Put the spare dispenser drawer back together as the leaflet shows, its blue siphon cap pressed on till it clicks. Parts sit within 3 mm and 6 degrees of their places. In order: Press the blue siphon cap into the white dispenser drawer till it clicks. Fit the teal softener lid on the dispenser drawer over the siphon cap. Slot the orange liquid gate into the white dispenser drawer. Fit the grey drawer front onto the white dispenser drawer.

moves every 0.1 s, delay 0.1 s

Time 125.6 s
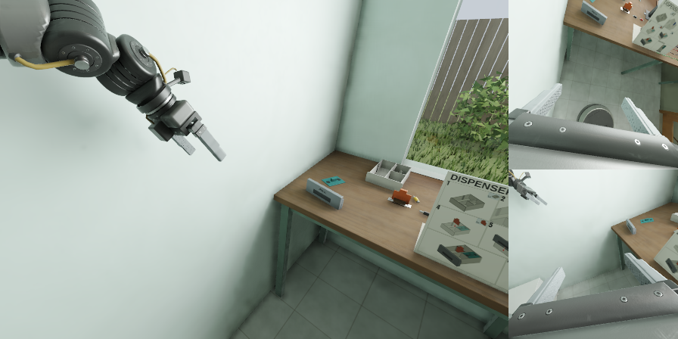C529 R626573302436535568575510566110e655545189 L474555365548585523570479432110e398496300 E509529

R500490500e500483500 L500489500e499484501
hold
hold
hold
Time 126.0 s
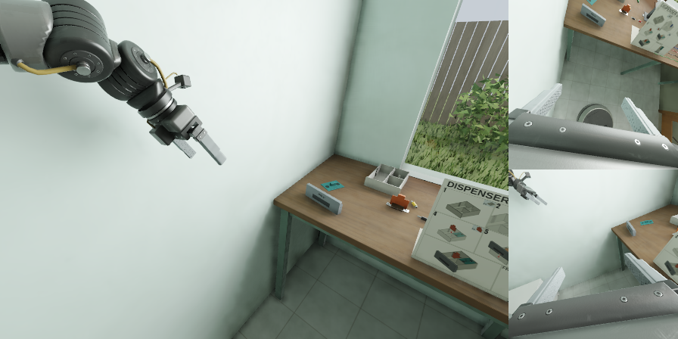C529 R626575302436535568575510566110e655545189 L474557365548585523570479432110e397496300 E509529

hold
hold
hold
B500500495
B500500483
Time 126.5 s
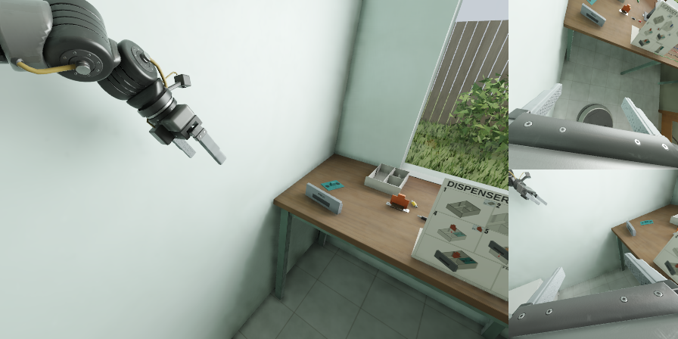C529 R626575302436535568575510566110e655545189 L474556365548585523570479432110e397496300 E509529

B500500467
R502501498 L502501499 B500500452
L503500499 B500500440
R502501498 L503500499 B500500433
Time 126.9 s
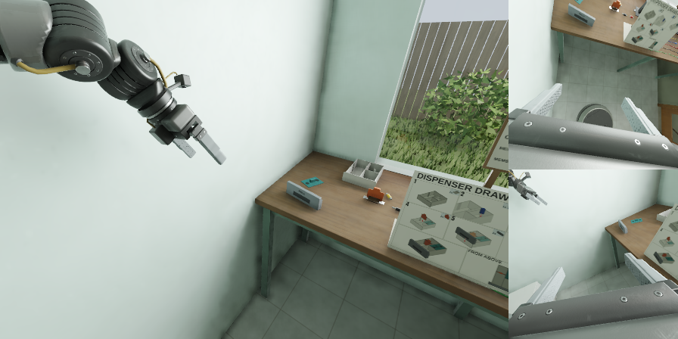C529 R627575302436535568575510566110e656545192 L475557365548585523570479432110e396496297 E509529

B500500429
L500501500 B500500430
B500500437
B500500448
